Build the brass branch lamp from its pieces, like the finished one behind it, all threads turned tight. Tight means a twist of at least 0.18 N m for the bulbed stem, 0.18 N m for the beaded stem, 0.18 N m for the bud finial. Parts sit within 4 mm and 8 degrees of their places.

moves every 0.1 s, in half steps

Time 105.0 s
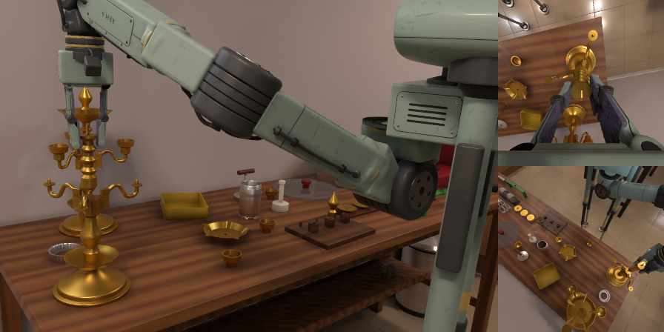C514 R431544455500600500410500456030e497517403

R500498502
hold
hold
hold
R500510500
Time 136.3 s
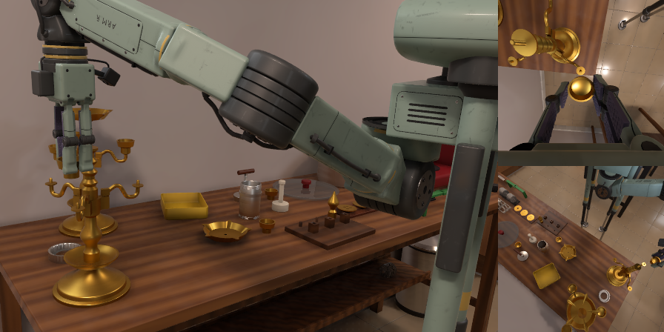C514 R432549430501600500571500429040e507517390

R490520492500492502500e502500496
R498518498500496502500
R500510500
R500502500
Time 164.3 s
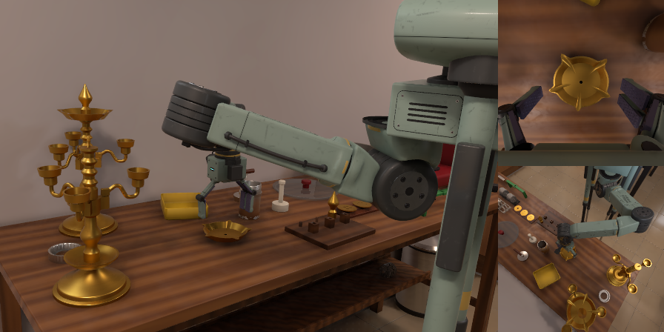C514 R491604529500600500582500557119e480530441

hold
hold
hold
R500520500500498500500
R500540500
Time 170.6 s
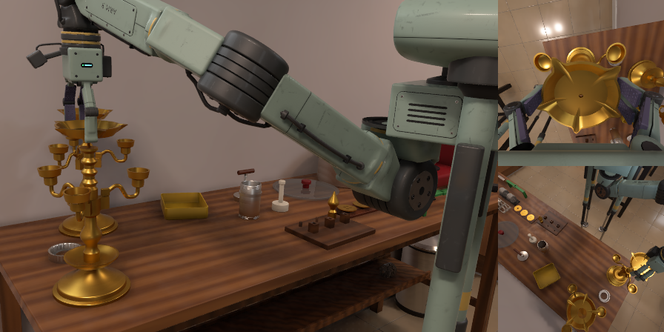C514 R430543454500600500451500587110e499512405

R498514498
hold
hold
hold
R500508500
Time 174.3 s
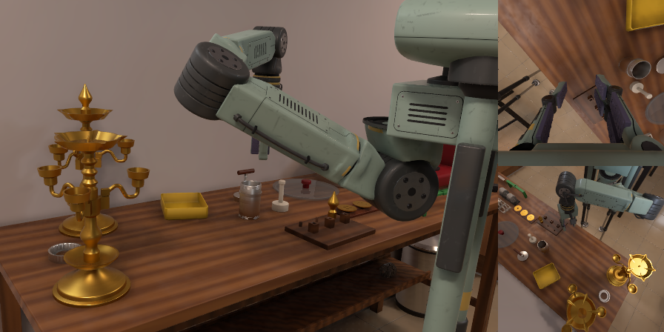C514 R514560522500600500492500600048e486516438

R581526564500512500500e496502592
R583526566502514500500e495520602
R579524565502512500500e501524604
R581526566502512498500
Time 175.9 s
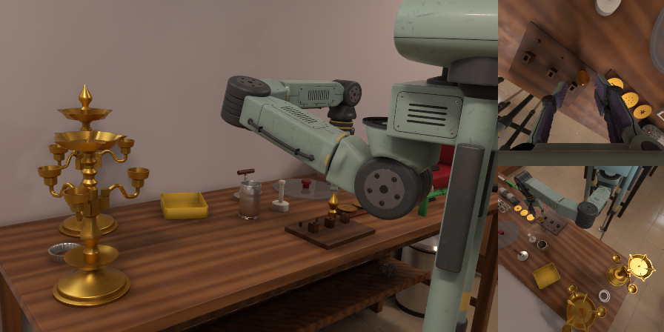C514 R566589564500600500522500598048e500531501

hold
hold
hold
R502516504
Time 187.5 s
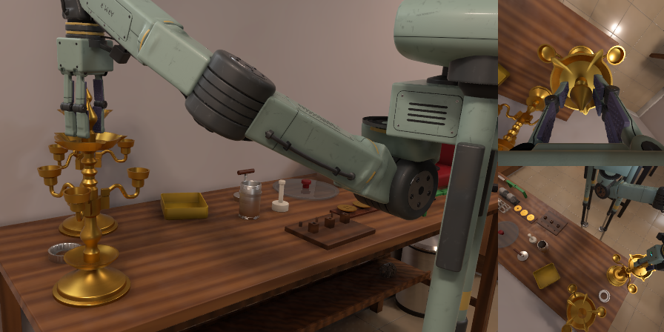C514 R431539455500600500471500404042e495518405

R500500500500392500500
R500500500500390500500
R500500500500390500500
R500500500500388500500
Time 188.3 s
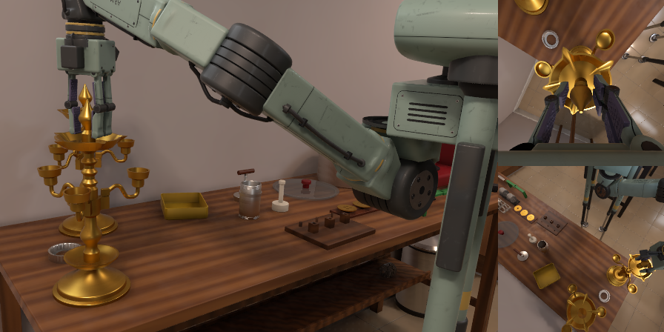C514 R431539455500600500598500479042e500510406

R500498500500390500500e506492502
R500500500500390500500e504500498
R500502500500392500500e502498500
R500500500500392500500e500502498
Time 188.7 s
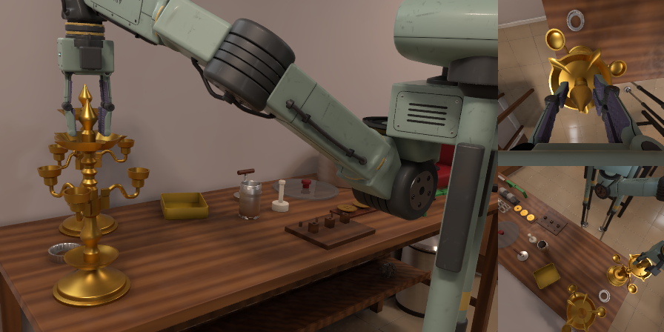C514 R431539455500600500582500558042e501508406

R500498500500390500500
R500500500500390500500e500502498
R500500500500390500500
R500502500500388500500e498504500
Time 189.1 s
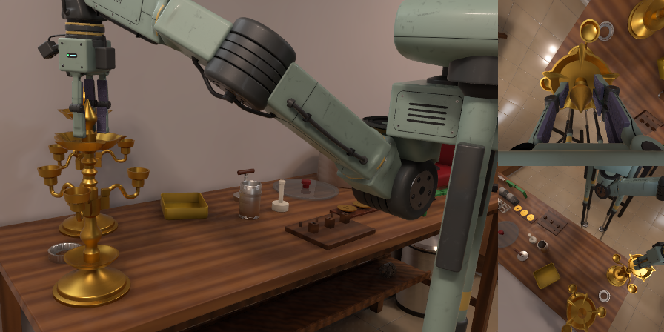C514 R431539455500600500513500599042e501508406

R500500500500392500500e498504500
R500500500500390500500e500500500
R500498500500390500500e498502498
R500500500500388500500
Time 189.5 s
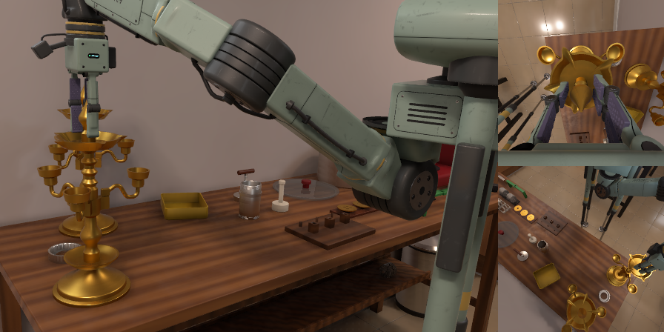C514 R431539455500600500435500576042e501508406

R500502500500388500500e498502500
R500500500500392500500
R500500500500390500500e498502500
R500498500500390500500e496504500
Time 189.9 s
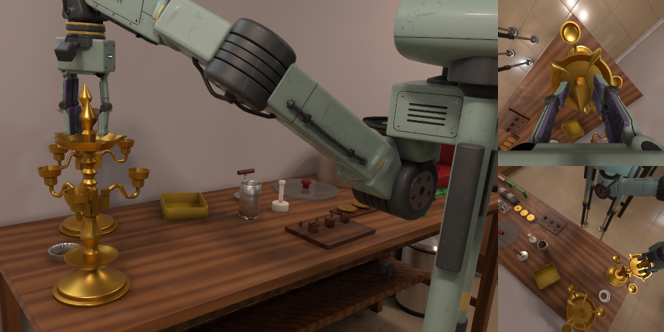C514 R431539455500600500400500504042e501508406

R500500502500392500500
R500500500500396500500e504490504
R500500500500436500500
R500500500500478500500
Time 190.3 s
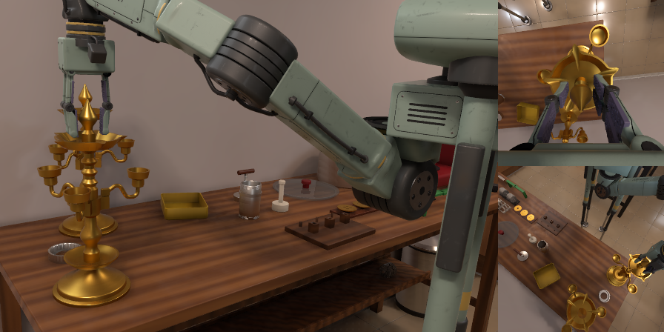C514 R431539455500600500415500447042e502507406

R500500500
R500500500500500500475
hold
R500500500
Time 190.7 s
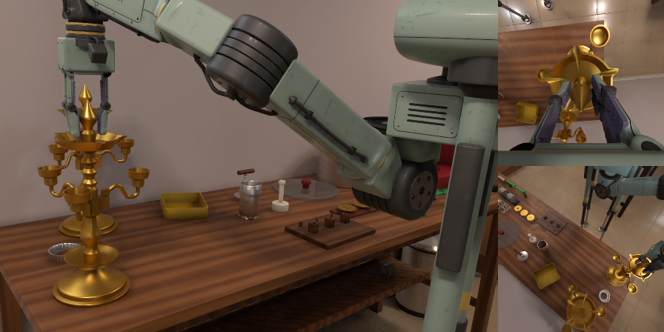C514 R431539455500600500415500447032e502507406

hold
hold
hold
hold
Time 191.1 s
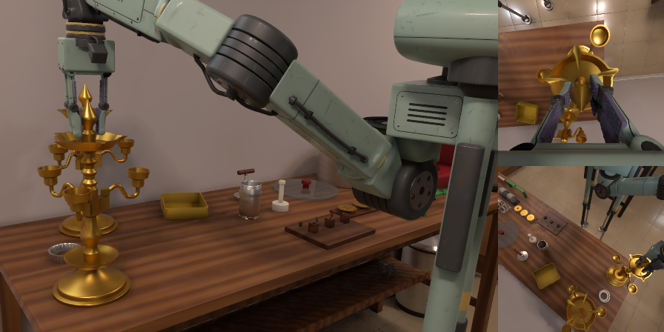C514 R431539456500600500415500447029e502507406

hold
R500500500500508500500
R500500500500546500500
R500500500500588500500
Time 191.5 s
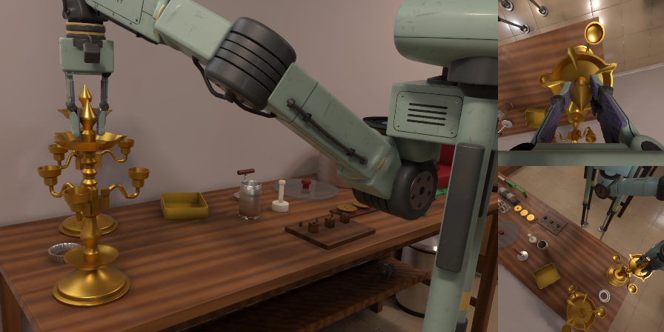C514 R431539456500600500405500469029e501508406

R500500500500608500500
R500500500500608500500
R500500500500612500500
R500500500500610500500
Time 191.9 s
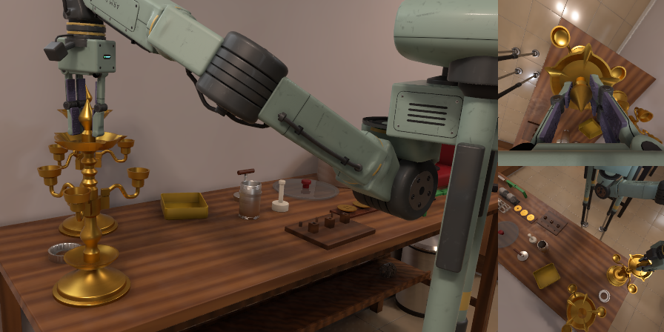C514 R431539455499600500413500549029e499512405

R500500500500610498500
R500500500500610498500
R500500500500608500500e486524501
R498500500500612500500
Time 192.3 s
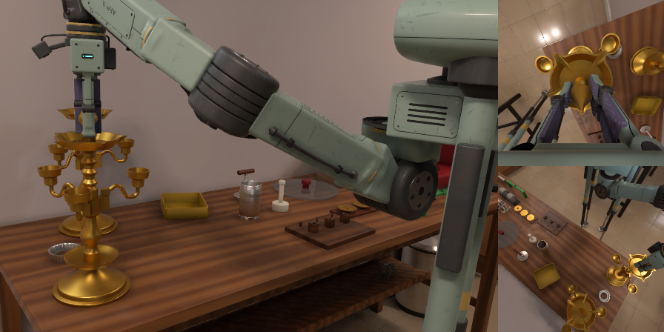C514 R431539455500600500477500597029e496517405

R498500500500610500500
R500500500500608500500e494504502
R500500500500610500500e500498500
R500500500500610500500
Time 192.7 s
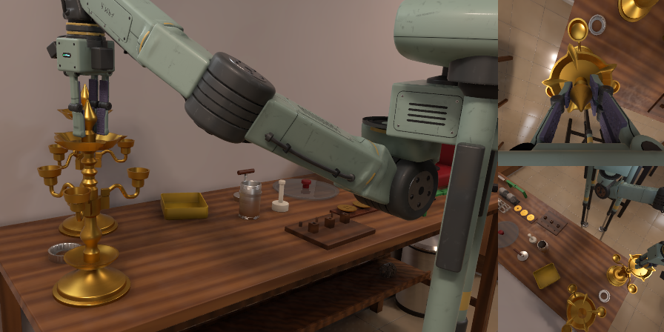C514 R431539455500600500556500583029e495519405

R498500502500610500500e498498504
R500500502500608500500
R500500502500610500500e500496502
R500500502500612500500
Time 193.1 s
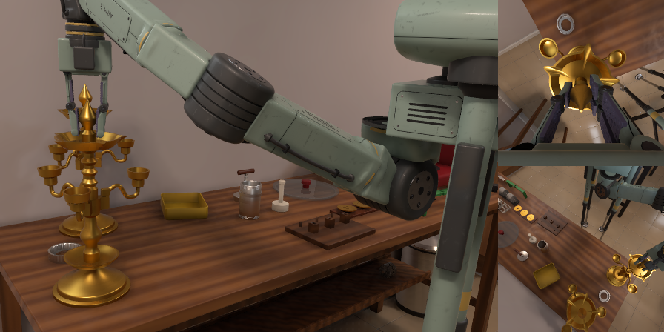C514 R431539455500600500599500515029e495519405

R500500502500610500500e500498502
R500500502500612500500
R500500502500610500500e502496500
R500500502500608500500
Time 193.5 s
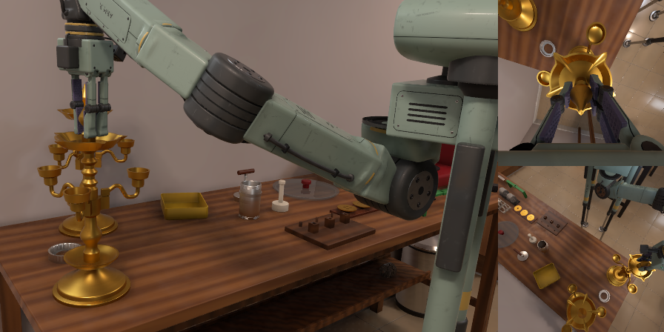C514 R431539455500600500578500437029e495519405

R500500502500612500500e502500500
R500500502500612500500e504496500
R502500500500612500500
R502500500500608500500e502500498
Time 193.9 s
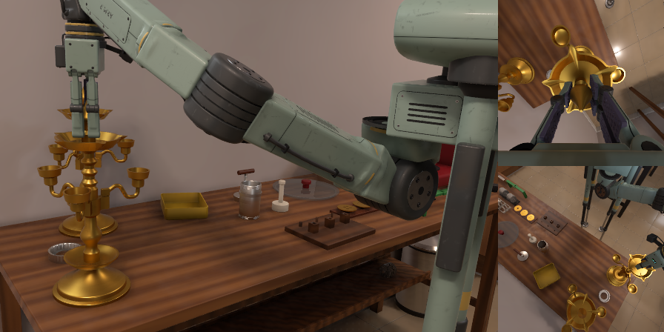C514 R431539455500600500506500400029e495519406

R502500500500610500500e504498498
R502500500500604500500
R500500500500564500500e502500498
R500500500500524500500
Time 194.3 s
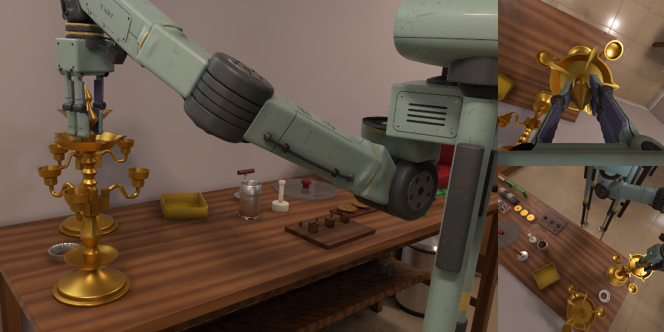C514 R431539455500600500449500414029e495519406

hold
hold
R502500500500498500513
hold
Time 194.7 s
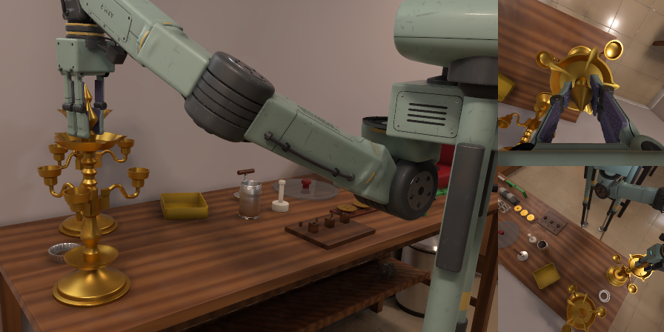C514 R431539455500600500448500414033e495519406

R500500500
hold
R500500500500494500500
R500500500500454500500
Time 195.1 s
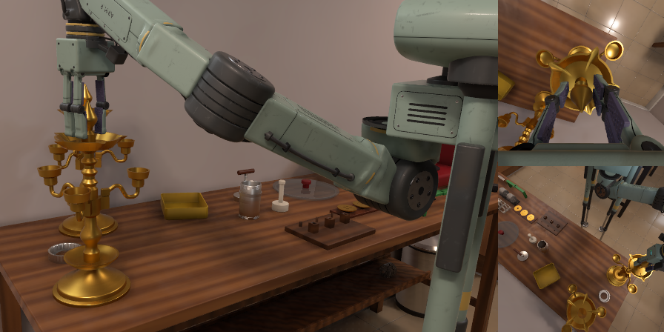C514 R431539455500600500454500411042e495519406

R500500500500412500500
R500500500500394500500
R500500500500388500500
R500500500500388502500
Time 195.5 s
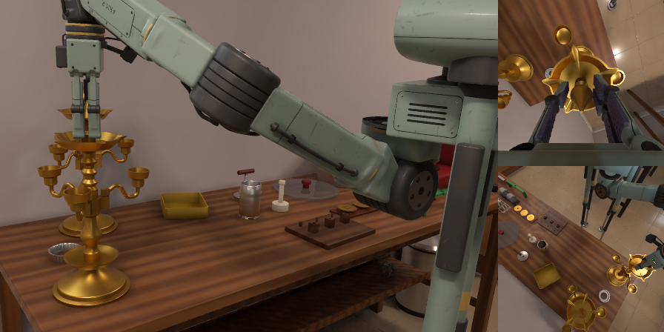C514 R431539455500600500531500405042e497516405

R500500498500392502500
R500500500502390500500
R500500500500390500500
R500500500500388500500e516474503
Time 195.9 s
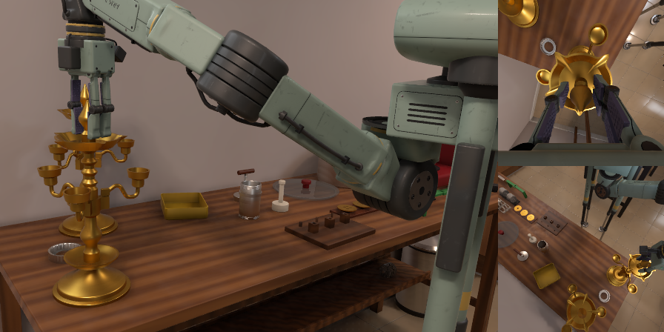C514 R431540455500600500591500458042e499512405

R500498500500392500500
R500498500500388500500e508488502
R500500500500388500500e502498498
R500502500500388500500
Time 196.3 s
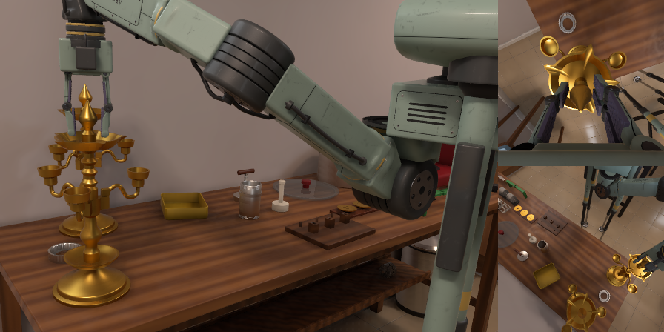C514 R431540455500600500592500539042e501508406

R500500500500388500500e500504498
R500500500500388500500
R500502500500390500500e498506498
R500498500500390500500
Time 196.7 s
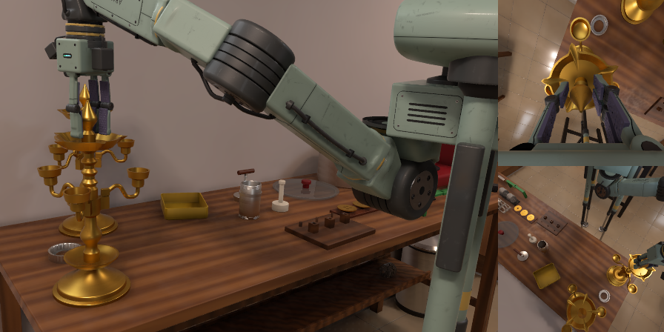C514 R431540455500600500534500594042e501508406

R500500500500388500500e500502498
R500500500500388500500e498504498
R500502500500390500500e502500500
R500500500500388500500e500502500
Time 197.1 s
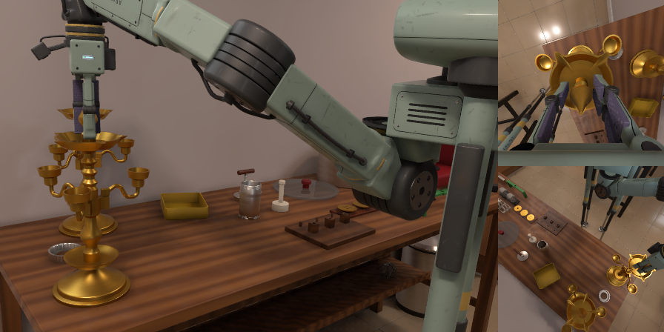C514 R431540455500600500452500588042e501508406

R500498500500388500500
R500500500500392500500e496502500
R500500500500388500500
R500500500500392500500e498502500
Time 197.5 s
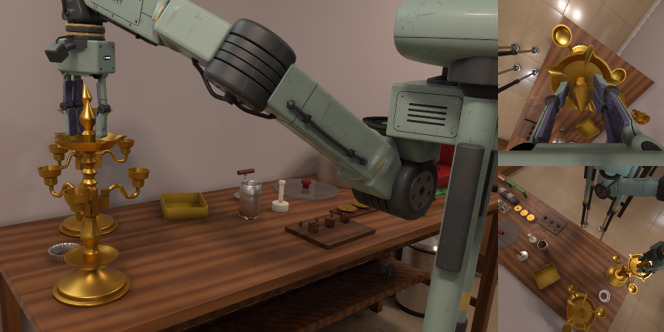C514 R431540455500600500403500524042e501508406

R500498500500388500500e498504500
R500500500500390500500
R500500500500396500500e504490502
R500500500500434500500
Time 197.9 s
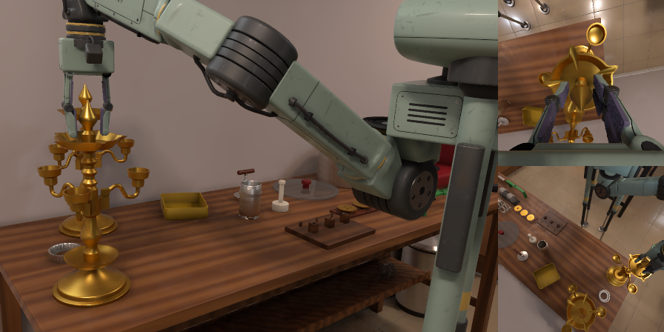C514 R431539455500600500413500450042e502507406

hold
hold
R502500500500500500475
hold
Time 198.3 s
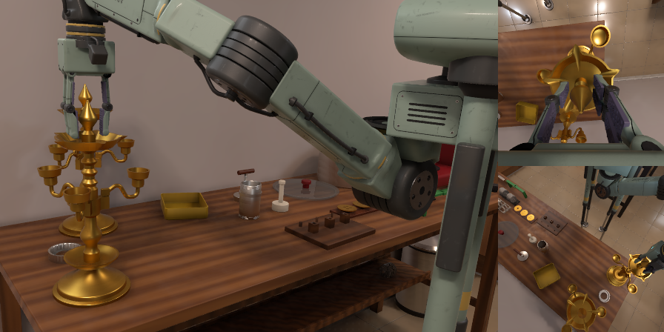C514 R432540455500600500415500447040e502507406

hold
hold
hold
hold
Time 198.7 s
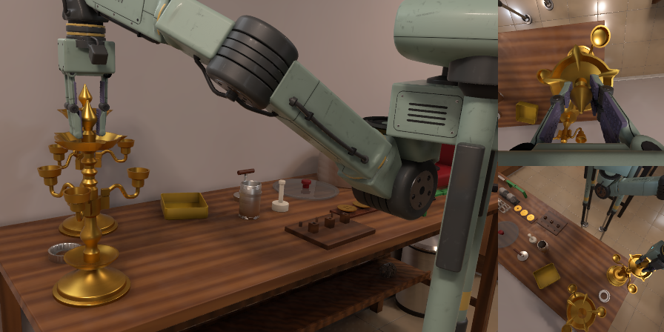C514 R431540455500600500415500447029e502507406

hold
hold
R500500500500508500500
R500500500500546500500
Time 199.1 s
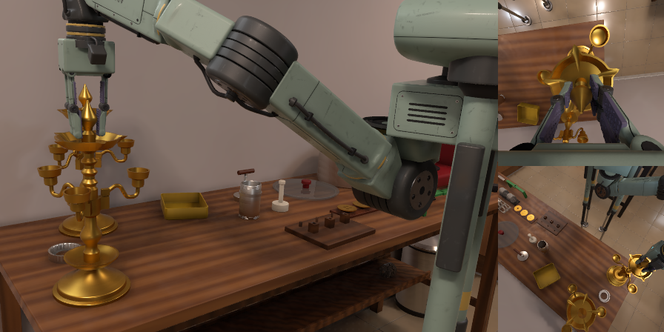C514 R431540455500600500412500452029e502507406

R500500502500588500500
R500500502500606500500
R500500502500610500500
R500500502500610500500
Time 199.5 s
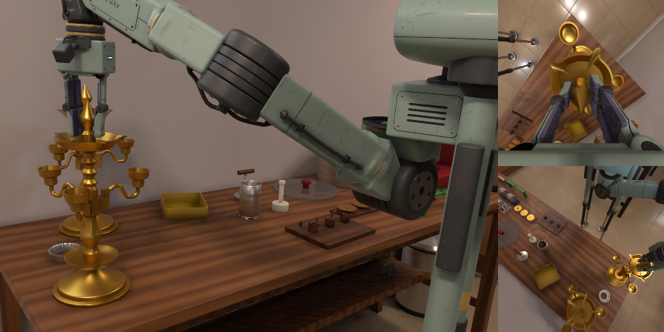C514 R431540455500600500404500529029e499511405

R500500502500612500500
R500500502500610500500
R502500502500610500500
R502500502500610500500
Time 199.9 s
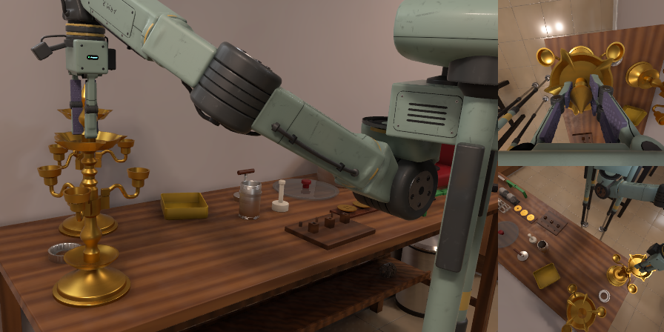C514 R431540455500600500457500590029e497515405

R502500502500612500500
R502500502500610500500
R502500500500610500500
R502500500500610500500e496506500
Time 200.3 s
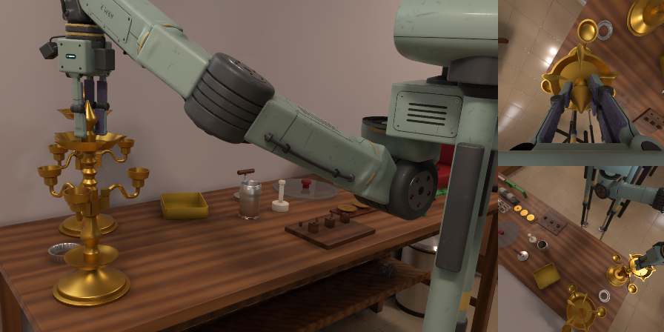C514 R431540455500600500537500593029e495519405

R502500500500610500500
R502500500500612500500e500498500
R502500500500612500500
R502500500500612500500e502498500
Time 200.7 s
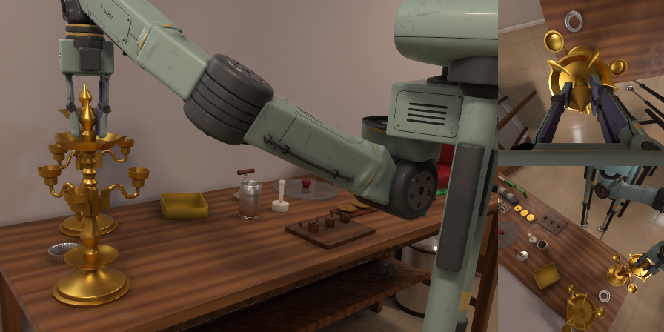C514 R431540456500600500594500535029e495519405

R502500498500612500500
R502500498500608500500e502498498
R500500498500608500500
R500500498500612500500e502498500
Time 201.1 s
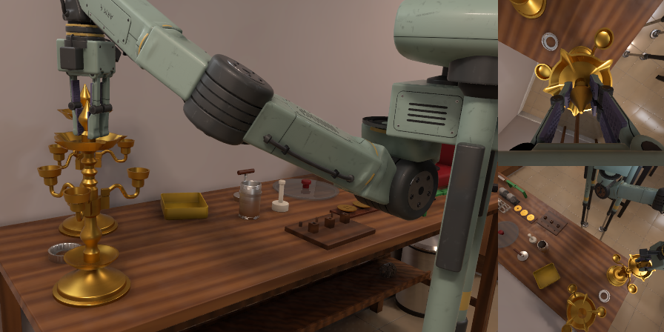C514 R431540456500600500589500455029e495519405

R500500498500610500500
R500500498500612500500e502498498
R500500498500608500500
R500500500500608500500e502498500
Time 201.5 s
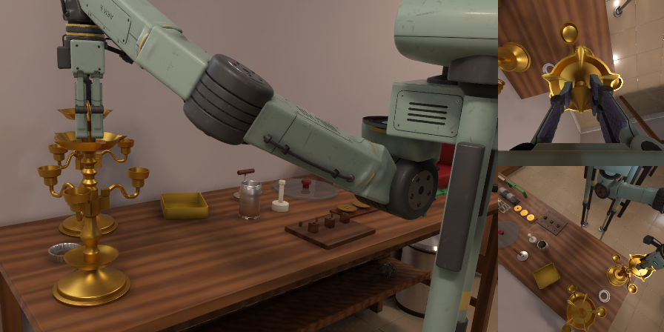C514 R432540455500600500527500404029e495519405

R500500500500612500500
R500500500500612500500e502498500
R498500500500604500500
R498500500500564500500
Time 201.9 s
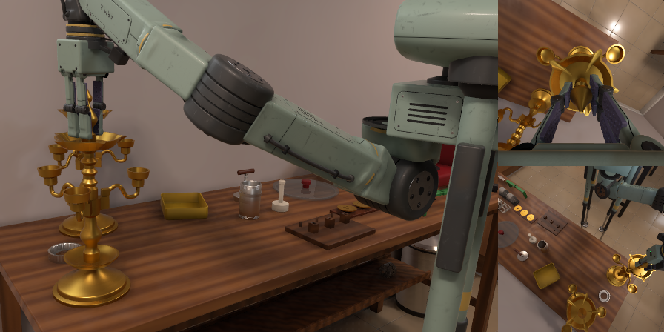C514 R432540455500600500452500412029e495519405

Re502496500
R500500500500504500500
hold
R498500500500500500513
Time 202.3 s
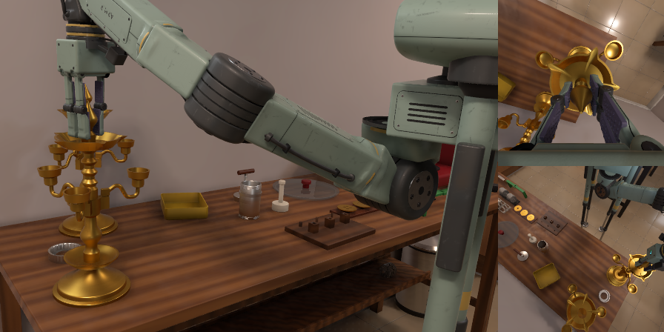C514 R432540455500600500448500414029e495519405

hold
hold
hold
hold
